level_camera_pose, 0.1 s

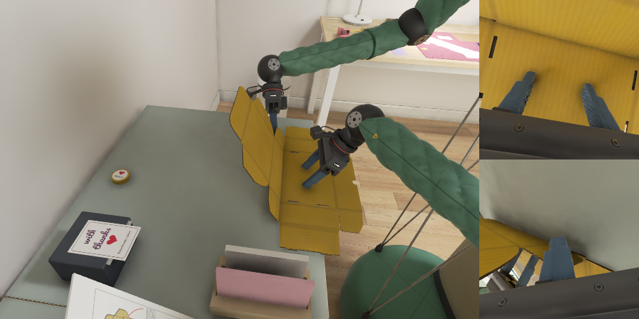R 121 549 764, 6 72 -69, 9 68 72, 0. L 198 560 589, -49 87 7, 14 0 99, 64. Base. Camera 1328, 1 65 76, 100 -2 0
R530637441506572431509568572000 L549640397451587507514500599064 B500500500

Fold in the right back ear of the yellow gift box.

R538633439499576435510564576000 L549642397465594505514500599064
